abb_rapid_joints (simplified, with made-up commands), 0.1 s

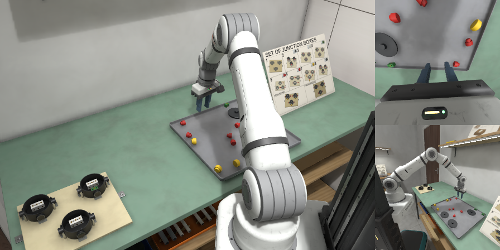R joints 74 52 80 5 44 -34, 254 -632 97, 8 -7 -99, 68 73 0, 35. Torso joints 545. Base. Camera 189 457 824, 10 -79 -60, -99 -12 0
MoveAbsJ [74.0,51.6,79.6,4.6,43.6,-34.0], v10, fine, tool0;
g_MoveTo 35.3;
Set_torso [545.1];
Set_base [0.0,0.0,0.0];

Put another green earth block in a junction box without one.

MoveAbsJ [78.0,56.3,69.8,4.7,48.5,-38.3], v400, fine, tool0;
